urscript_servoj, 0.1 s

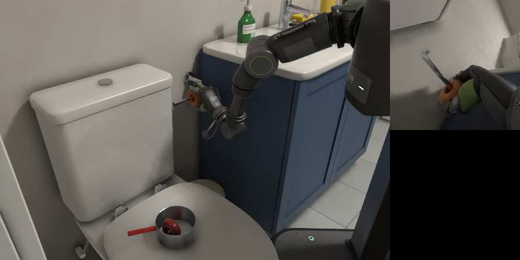R joints 69 15 -13 60 47 91 2, 477 -482 169, 53 -79 -31, 22 -22 95, 63, tips 16 9 114, 26 89 113, 7 87 114, -12 46 60, -25 44 55. Torso joints 605. Camera 434 637 674, 4 -86 -50, -100 -4 -1
servoj([1.2116, 0.2604, -0.2191, 1.0549, 0.8137, 1.5869, 0.0376])
rq_move(63)
set_thumb([0.016, 0.009, 0.114])
set_index([0.026, 0.089, 0.113])
set_middle([0.007, 0.087, 0.114])
set_ring([-0.012, 0.046, 0.060])
set_little([-0.025, 0.044, 0.055])
set_torso([0.605])

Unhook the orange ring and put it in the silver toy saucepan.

servoj([1.2118, 0.2569, -0.2169, 1.0504, 0.8152, 1.5850, 0.0308])
rq_move(109)
set_thumb([0.017, 0.027, 0.112])
set_index([0.025, 0.083, 0.114])
set_middle([0.007, 0.082, 0.114])
set_ring([-0.012, 0.046, 0.058])
set_little([-0.025, 0.044, 0.054])
